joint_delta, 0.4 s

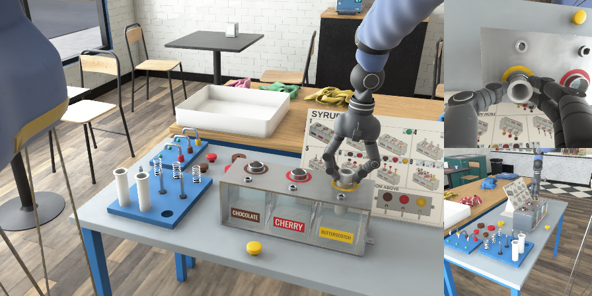R joints 86 86 -115 98 -62 -1 18, 509 -732 184, -1 6 -100, 13 99 6, 29, tips 0 -26 176, 15 25 177, -15 26 178. Torso joints 926. Base. Camera -485 -648 727, 87 23 -44, 24 -97 -2

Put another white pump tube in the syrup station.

R516515525524458497498521t500489500i500511500m500510500 B500500500
